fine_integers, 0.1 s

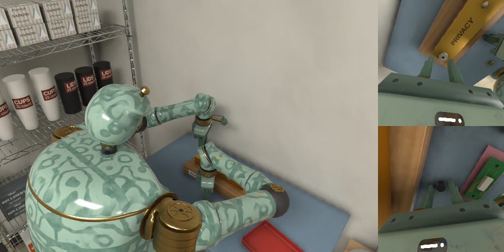R 427 -56 873, -1 0 -100, -82 -57 1, 36. L 555 76 980, 0 1 -100, -93 -38 -1, 35. Base. Camera -195 -528 1714, 62 56 -55, 67 -74 -1
42677,-5642,87276,27765,-14630,-109,3565,55495,7603,97974,-25991,17476,34,3484,0,0,0

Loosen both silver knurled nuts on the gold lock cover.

42995,-5822,90586,27054,-15903,-121,3565,55493,7609,97972,-25993,17471,34,3485,-4,-17,-2
